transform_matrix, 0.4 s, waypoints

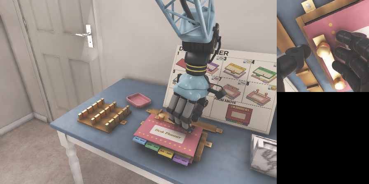R 787 -337 82, 0 0 -100, -96 26 0, 39, tips 0 -32 176, 30 30 178, 0 30 178, -30 29 178. Base. Camera 293 -522 450, 68 57 -46, 63 -77 -2
matrix: -0.263 -0.965 -0.002 0.787 -0.965 0.263 0.000 -0.337 0.001 0.002 -1.000 0.082; gripper: 0.039; thumb: 0.000 -0.032 0.176; index: 0.030 0.030 0.178; middle: 0.000 0.030 0.178; ring: -0.030 0.029 0.178
base: 0.000 0.000 0.000

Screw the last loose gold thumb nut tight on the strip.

matrix: -0.267 -0.964 -0.002 0.787 -0.964 0.267 0.000 -0.336 0.001 0.002 -1.000 0.082; gripper: 0.019; thumb: 0.000 -0.021 0.176; index: 0.030 0.018 0.178; middle: 0.000 0.018 0.178; ring: -0.030 0.018 0.178
